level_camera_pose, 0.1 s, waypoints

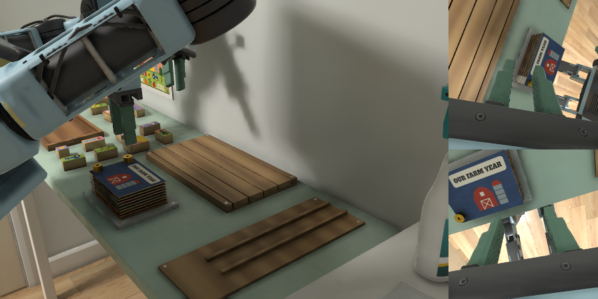R -196 309 818, 0 100 1, 50 1 -87, 50. L -124 285 1056, 7 77 -63, -62 -47 -63, 24. Base. Camera 1278, -2 39 92, 100 5 0
R451577455500600501550501413050 L469571514507577437438453437024 B500500500

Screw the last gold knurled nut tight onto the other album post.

R457574448500600501561501421050 L469571514507577436438453437024
